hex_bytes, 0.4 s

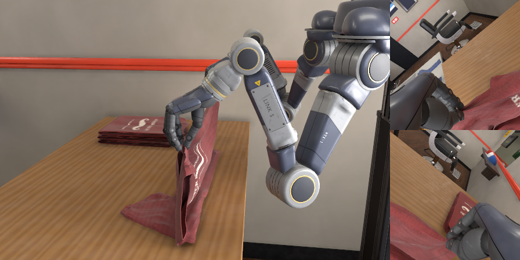R 66 268 1420, -12 99 1, -98 -12 16, 0, tips 16 38 125, 21 51 126, 3 48 125, -13 47 122, -27 48 109. L -30 267 824, -11 99 1, 98 11 -16, 0, tips 15 -36 125, 22 -50 126, 4 -51 126, -13 -48 122, -28 -49 109. Base. Camera 1309, 0 28 96, 100 0 0

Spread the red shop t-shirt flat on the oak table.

7F48FC8D58467E17DDFFF8008008008008008008008008008008008008008008007F771D8DB7C580C801FFF800800800800800800800800800800800800800800800800800800
